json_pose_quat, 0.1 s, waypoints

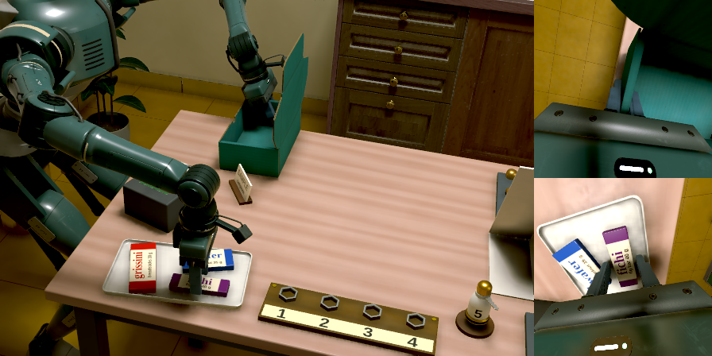R 504 -542 28, -1 0 -100, 3 -100 0, 46. L 540 80 25, 43 -3 -90, -7 -100 0, 9. Base. Camera 781 -1567 977, -13 82 -56, 98 18 4
{"right": {"position": [0.504, -0.542, 0.028], "rotation": [0.001, 1.000, 0.017, -0.003], "gripper": 0.046}, "left": {"position": [0.540, 0.080, 0.025], "rotation": [0.009, 0.974, -0.035, 0.223], "gripper": 0.009}, "base": [0.000, 0.000, 0.000]}

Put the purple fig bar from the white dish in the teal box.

{"right": {"position": [0.503, -0.542, 0.015], "rotation": [0.002, 1.000, 0.017, -0.002]}, "left": {"position": [0.539, 0.081, 0.020], "rotation": [0.009, 0.972, -0.035, 0.230], "gripper": 0.000}, "base": [0.000, 0.000, 0.001]}
